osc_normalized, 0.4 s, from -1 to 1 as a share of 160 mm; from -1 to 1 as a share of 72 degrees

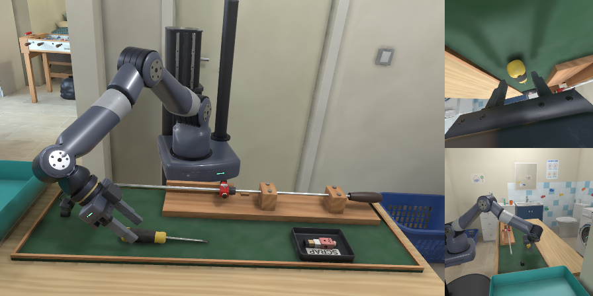R 557 -245 827, 17 69 -71, -97 25 0, 54. Base. Camera 1200 -271 1332, -86 30 -42, 29 95 8

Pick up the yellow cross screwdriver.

[-0.012, 0.004, -0.120, 0.000, 0.000, 0.000, 0.02, 0.000, 0.000, 0.000]
